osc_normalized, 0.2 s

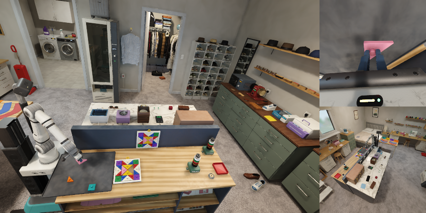R 377 -128 74, 16 18 -97, -73 68 1, 14. Base. Camera 801 -1061 1255, 20 83 -53, 98 -16 13

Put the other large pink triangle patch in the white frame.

[0.271, -0.054, 0.053, -0.028, 0.035, -0.199, 1.00, 0.000, 0.000, 0.000]
